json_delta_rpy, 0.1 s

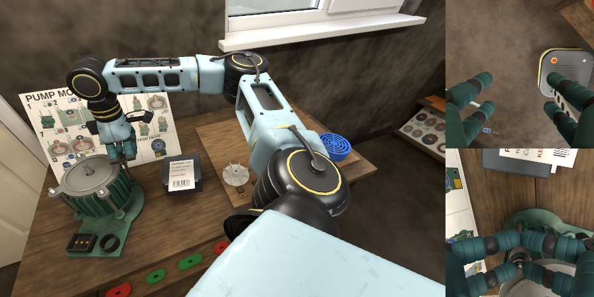R 488 -276 169, 1 0 -100, -71 71 -1, 0, tips 18 -6 109, 19 7 108, -19 10 109, -19 -11 110. L 303 400 241, 0 0 -100, 0 -100 0, 56, tips 19 36 131, 19 -36 131, -19 -37 131, -19 36 131. Base. Head -62 45. Camera 90 -72 559, 33 -63 -70, -89 -47 0

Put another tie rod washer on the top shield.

{}
